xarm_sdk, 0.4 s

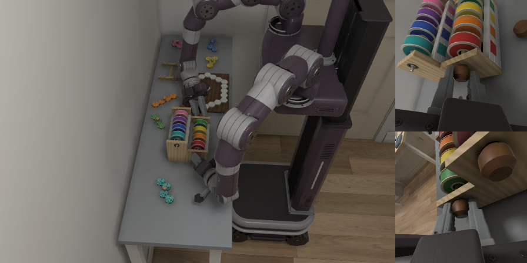R 365 55 55, -31 81 -50, 84 -1 -55, 24. L 366 277 56, 46 -81 -37, -62 1 -78, 24. Base. Camera 310 1069 1106, 5 -66 -75, -100 -7 0
right.set_servo_cartesian([365.3, 55.4, 55.0, -132.2, -42.3, 52.6])
right.set_gripper_position(217)
left.set_servo_cartesian([366.3, 277.5, 55.6, -115.2, -29.9, -137.2])
left.set_gripper_position(213)
base.move(0.0, 0.0, 0.0)

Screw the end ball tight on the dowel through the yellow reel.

right.set_servo_cartesian([366.0, 57.1, 55.0, -112.4, -27.7, 40.8])
right.set_gripper_position(172)
left.set_servo_cartesian([366.2, 275.2, 54.7, -95.9, -8.7, -143.7])
left.set_gripper_position(169)
base.move(0.0, 0.1, 0.0)
